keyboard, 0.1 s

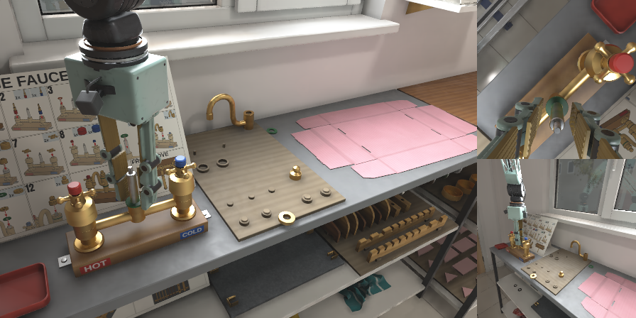R -164 408 490, 0 100 0, -92 0 40, 41. Camera 1303, 3 56 83, 100 -5 0

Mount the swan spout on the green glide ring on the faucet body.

> r1 z5
